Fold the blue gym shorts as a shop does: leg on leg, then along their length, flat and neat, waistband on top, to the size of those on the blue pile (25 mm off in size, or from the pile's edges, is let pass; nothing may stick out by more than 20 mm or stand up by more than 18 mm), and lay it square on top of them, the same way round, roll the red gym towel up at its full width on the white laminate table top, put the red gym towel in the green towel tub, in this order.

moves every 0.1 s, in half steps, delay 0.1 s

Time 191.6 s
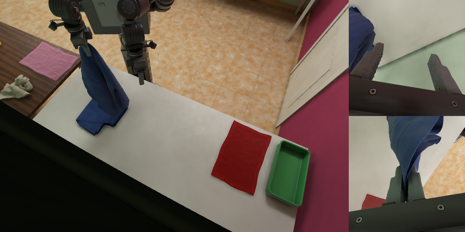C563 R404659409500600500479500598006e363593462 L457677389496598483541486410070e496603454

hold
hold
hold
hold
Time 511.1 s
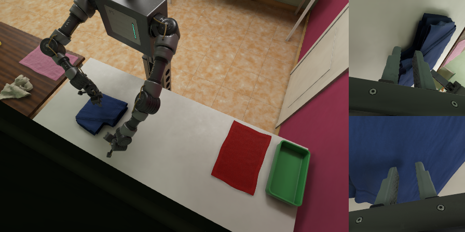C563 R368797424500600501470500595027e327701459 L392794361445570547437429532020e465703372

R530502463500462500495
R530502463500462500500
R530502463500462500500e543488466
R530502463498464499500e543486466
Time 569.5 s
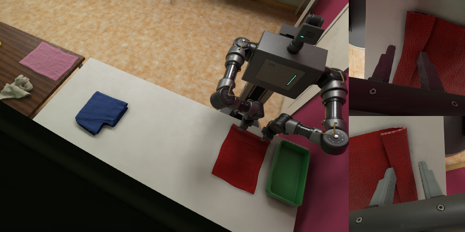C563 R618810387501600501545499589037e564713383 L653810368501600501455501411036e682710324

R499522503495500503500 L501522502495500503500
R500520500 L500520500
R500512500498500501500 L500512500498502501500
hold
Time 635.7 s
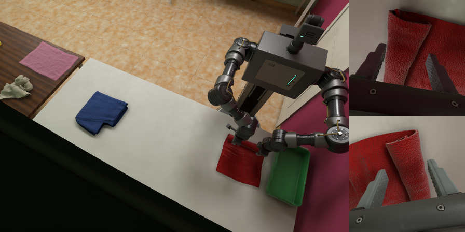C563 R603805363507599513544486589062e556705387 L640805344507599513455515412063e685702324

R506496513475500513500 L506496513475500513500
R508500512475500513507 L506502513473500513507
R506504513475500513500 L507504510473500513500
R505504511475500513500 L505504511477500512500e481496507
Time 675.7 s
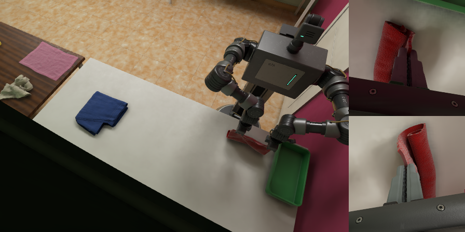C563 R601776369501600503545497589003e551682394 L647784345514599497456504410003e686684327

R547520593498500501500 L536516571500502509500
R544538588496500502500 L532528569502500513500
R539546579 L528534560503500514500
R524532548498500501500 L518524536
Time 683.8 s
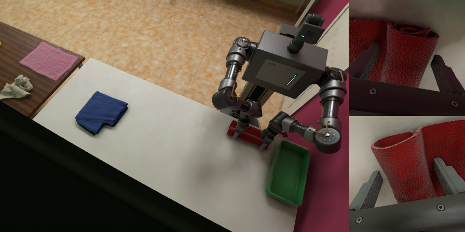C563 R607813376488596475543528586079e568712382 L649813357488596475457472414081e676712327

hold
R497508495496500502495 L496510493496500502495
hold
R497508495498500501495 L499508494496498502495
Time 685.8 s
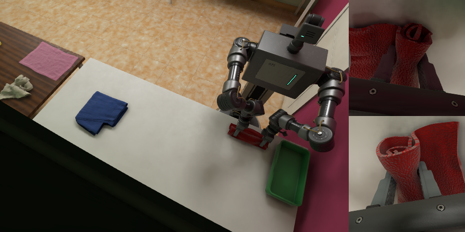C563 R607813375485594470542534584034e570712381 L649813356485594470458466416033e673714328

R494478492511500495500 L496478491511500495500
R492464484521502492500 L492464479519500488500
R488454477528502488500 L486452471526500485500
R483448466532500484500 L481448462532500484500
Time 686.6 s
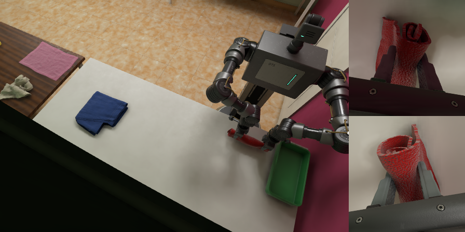C563 R601799365501600503545497589033e554701389 L643799345502600503455503411033e690699322

R484500468532500484500 L482500464532500484500
R491504482521500489500 L490504480521500489500
hold
R501500502
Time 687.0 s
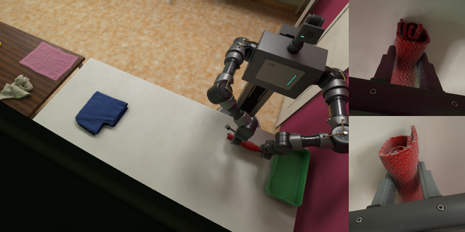C563 R599799359511597521544476587033e557703387 L640799338511597521456524413033e686701323

hold
hold
hold
hold
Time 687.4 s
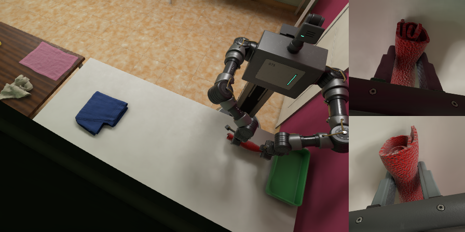C563 R599798359511597522544476587033e557703387 L640799338511597522456524413033e686701323

hold
hold
hold
hold
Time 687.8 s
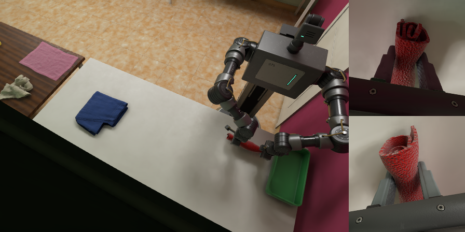C563 R599799359511597522544476587033e557703387 L640799338511597522456524413033e686701323

hold
R504510509502500499500 L504510509502500499500
R510520520504500498500 L510520520504500498500e498514501
R514526529507500496500 L514526529507500496500e501518497
R517524534513500494500 L517524534513500494500e497522499
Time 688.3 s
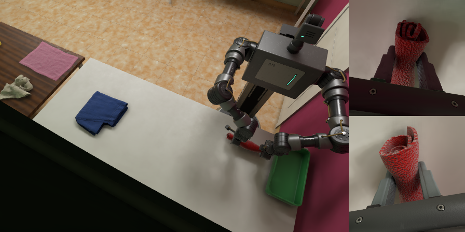C563 R600801361511597523544474586033e557705387 L641801340512597523457526414033e686702323

R518524536518500491500 L519524538518500491500e494528501
R519526538523500488500 L519526538523500488500e486530503
R518522536530500485500 L518524536530500485500
R518520536534500483500 L517520534534500483500
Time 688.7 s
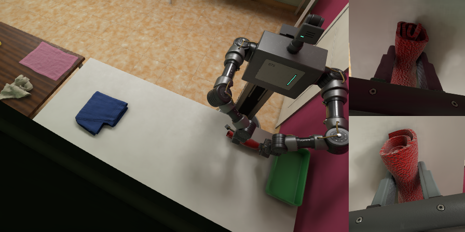C563 R604806369518591537541459581033e559712386 L645806348519591536459541418033e684709324

R513516531534500483500 L515516530534500483500
R513514525532500484500 L513512525532500484500
R509510518529500486500 L510510520529500486500
R506506513525500487500 L506508513525500487500
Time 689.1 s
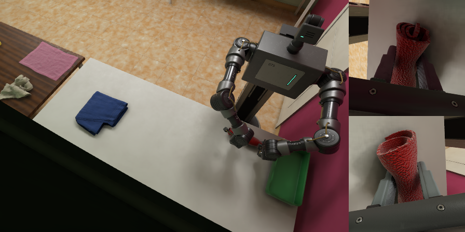C563 R607810375528578556535437569033e567720383 L648810354529578556465563431033e676716327

R504504507516500492500 L504504507516500492500
hold
R501500502
hold
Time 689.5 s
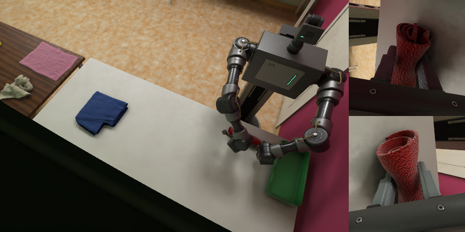C563 R607810376532570564532429563033e571722382 L648810355532570563468571437033e672719329

hold
R496502493489500505507 L497502495489500505508
R493502486479500511516 L493504486479500511516
R487500479471500514500e453470513 L489502479471500514500
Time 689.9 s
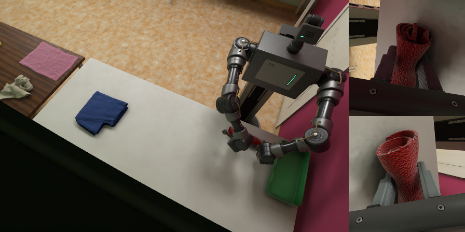C563 R607810376531572562532431564033e570721382 L648810355531572562467569435033e673718328

R487500475468500516515 L488500477468500516521
R486498471466500517500 L486498471466500517500
R486496467466500517511 L484498468466500517511
R484496463467500514500 L480496465468500516500
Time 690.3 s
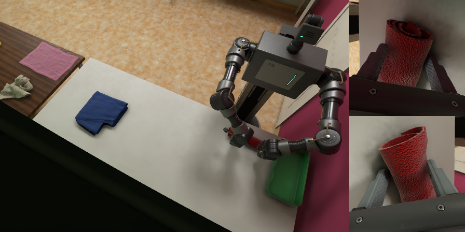C563 R604810370521588542540453579067e560714385 L645810349521588541460547421067e683712324

R481494462469500513510 L481494462470500515510
R480492461470500515500 L479492459470500515500
R479492459470500515509 L479492459471500517509e515474495
R478492457470500515500 L479492459471500517500
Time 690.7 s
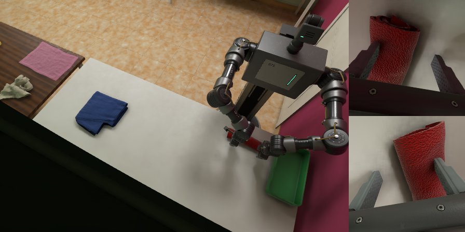C563 R600809362511597521544476587088e557710387 L641809341511597521456524413088e686708323

R479492459473500513500 L479492459473500513500
R487496473484500508500 L487496473484500508500
hold
L499500498
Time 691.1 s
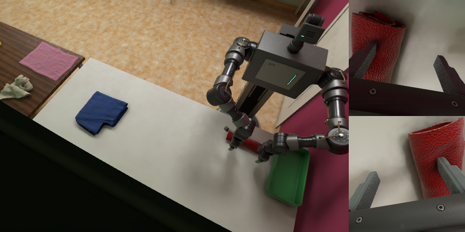C563 R597808355503600506545493589090e556708387 L638808335503600506455507411091e687706323

hold
hold
hold
L500500500
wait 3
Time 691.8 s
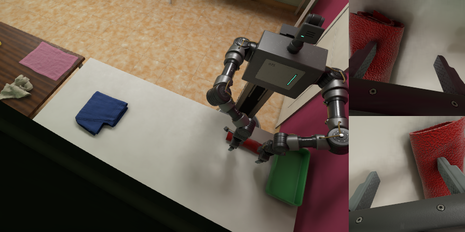C563 R597808355504600507545493589090e556708387 L638808334503600507455507411091e687706323

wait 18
R490498485495500503500 L492496484495500503500
R481494467489500505500 L484494468489500505500
R479494459487500506500 L479494459487500506500
R481496462489500505500 L481496462489500505500
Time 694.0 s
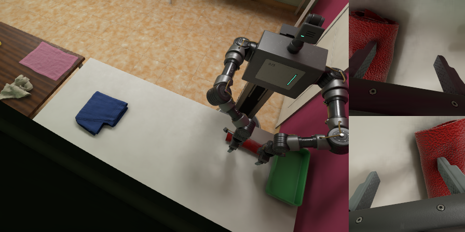C563 R595807351501600502545498589090e556707387 L636807330501600502455502411090e687705323

R488498477 L488498477
L496498491
hold
R500500500
hold
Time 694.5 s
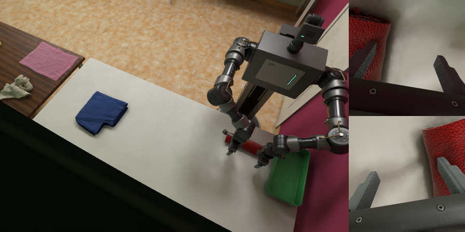C563 R592807347500600499545502589090e557707387 L634807326499600499455498411090e686705323

hold
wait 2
R498478501500500500504 L498480501
R491454504500500500510 L493460504500500500508
R470434520502500499500e469444522 L479450524502500499500e480460510
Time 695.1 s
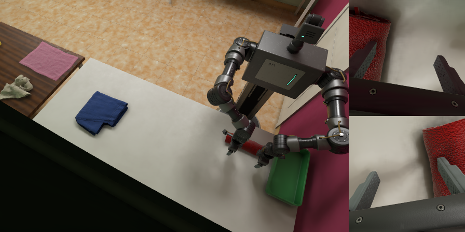C563 R592804347500600499545501589095e556704387 L634804326499600499455498411090e687702323

R447426538504500498506 L466454553503500496514
R429426551 L456466578503500496500
R420434558502500499504 L453480593505500497504
R419444561 L457496598505500497500
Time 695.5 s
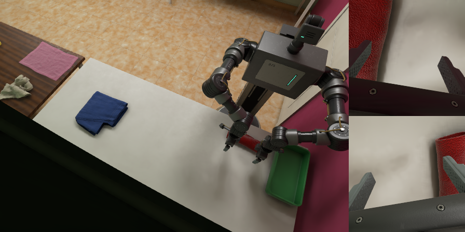C563 R581790355500600500545500589110e543692397 L627796338500600500455500411108e678697327

R419448561 L464504590505500497500
R424458558e438462572 L480506557
R430466553
R458482532
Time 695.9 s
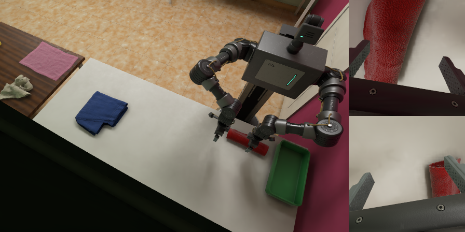C563 R567781365500600500545500589110e532686409 L621797352502600503455504411108e670699330

R486494512
hold
hold
hold
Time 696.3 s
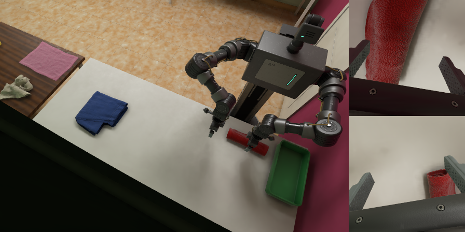C563 R561778370500600500545500589110e528684414 L621797352502600503455504411108e670699330

L509520522
L518542540
L520560539
L514562524e492546502
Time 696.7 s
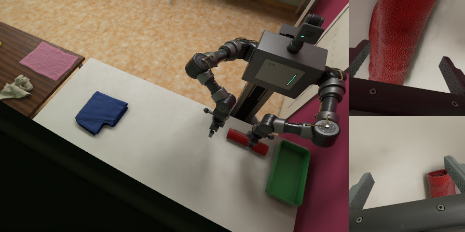C563 R561778370500600500545500589110e528684414 L623802357502600503455504411108e669705330

Re500502500 L506560513e491540504
L503550505500500500486
L501534502
L500518500500500500468
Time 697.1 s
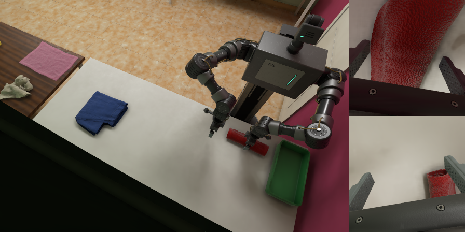C563 R561778370500600500545499589110e528684414 L624813360502600503455504411108e668711331

L499506498
L499500498500500500471
L499500498
L499500498500500500490
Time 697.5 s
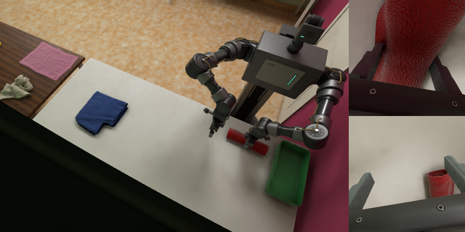C563 R561778370500600500545500589110e528684414 L624815360502600503455504411063e667713331

L499500498500500500490
L500500500500500500490
hold
L500500500500500500503
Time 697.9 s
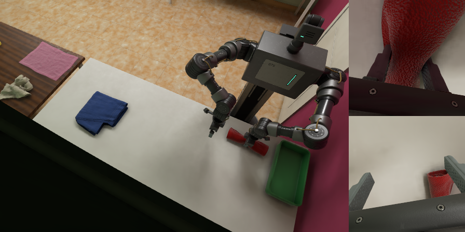C563 R561778370500600500545500589110e528684414 L624815359502600503455504411043e667713331

hold
L502500499500500500490
L502500499498500501490
hold
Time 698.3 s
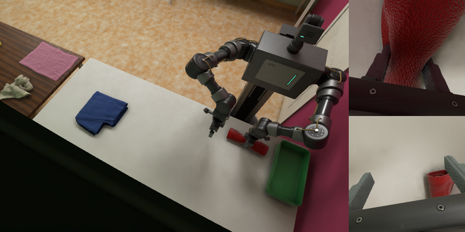C563 R561778370500600500545500589110e528684414 L624815359502600503455504411037e667713331

L500500500500500500500
hold
L500500500500500500497
hold
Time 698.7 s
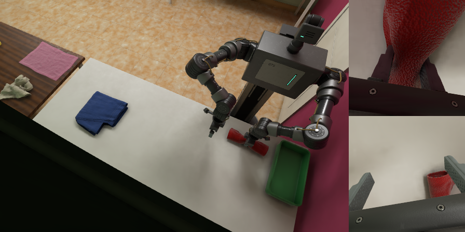C563 R561778370500600500545500589110e528684414 L624815359502600503455503411037e667713331

hold
hold
hold
hold
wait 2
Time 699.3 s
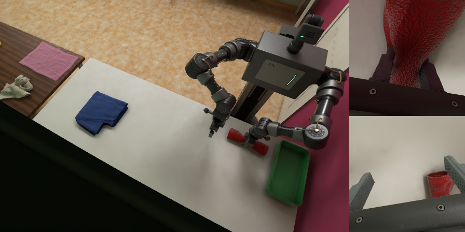C563 R561778370500600500545500589110e528684414 L624815359502600503455503411035e667713331

hold
L498492496
L496480493
L493468486
L489462479
L486462471
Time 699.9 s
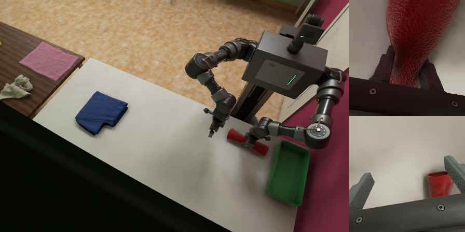C563 R561778370500600500545499589110e528684414 L623810357502600503455503411035e668709331

L486468471
L491480482
L496492493
hold
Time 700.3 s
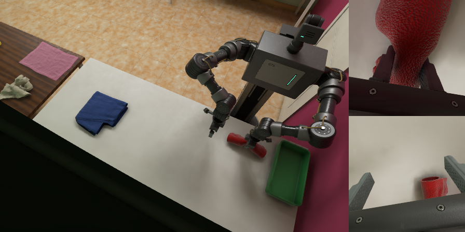C563 R561778370500600500545499589110e528684414 L621805353502600503455503411035e669706331

hold
hold
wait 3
L496480491502500499500
L490460480504500498500
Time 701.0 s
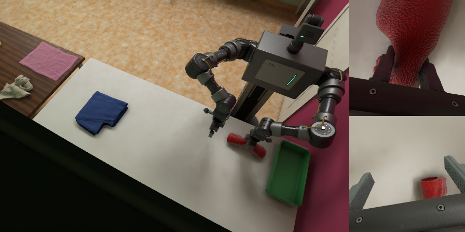C563 R561778370500600500545500589110e528684414 L621805352502600503455504411035e669705331

L487446473504500498500
L487446475504500498500e502458504
L492462484504500498500e500466504
Le499486503
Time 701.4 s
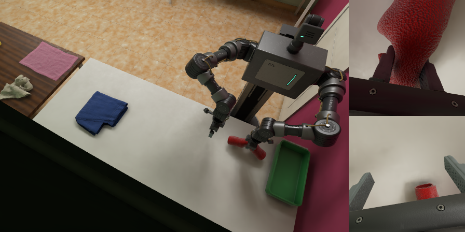C563 R561778370500600500545499589110e528684414 L618795347503600506455506411035e669697331

hold
hold
hold
hold
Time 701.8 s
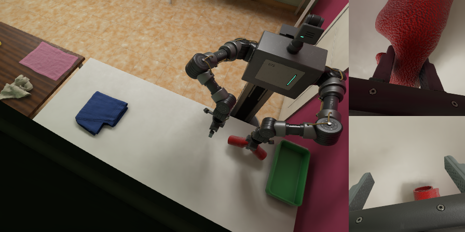C563 R561778370500600500545499589110e528684414 L618794347503600506455507411035e669697331

hold
hold
hold
hold
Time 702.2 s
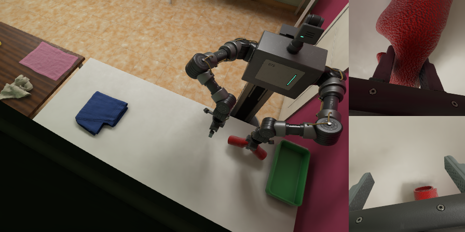C563 R561778370500600500545500589110e528684414 L618794347503600506455507411035e669697331

hold
hold
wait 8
L505514511495500503500
L511530521489500505500
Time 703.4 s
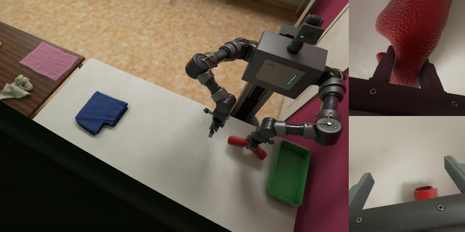C563 R561778370500600500545499589110e528684414 L618794347503600506455507411035e669698331

L516538532486500507500
L518536536482498509500
L521532541482500509500
L521532541482500509500
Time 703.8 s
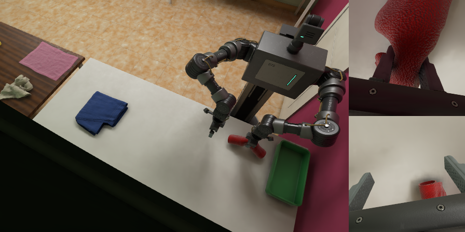C563 R561778370500600500545499589110e528684414 L621801353499600497455497411035e669701331

L521530541482500509500
L520532539484500508500
L519530538484500508500
L518528536486500507500
